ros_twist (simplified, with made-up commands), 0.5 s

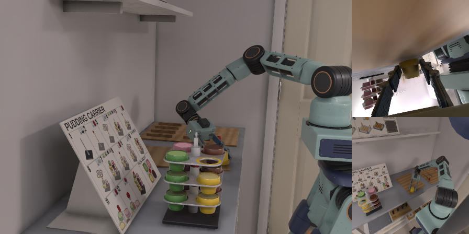R 388 -37 36, -55 70 -45, -79 -62 1, 53. Base. Camera 368 1407 474, 13 -97 -20, -99 -14 3

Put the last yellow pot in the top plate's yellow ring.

twist: {linear: {x: 0.050, y: -0.010, z: 0.057}, angular: {x: -0.40, y: -0.31, z: -0.10}}
gripper: {position: 0.043}
cmd_vel: {linear: {x: 0.000, y: 0.000}, angular: {z: 0.000}}
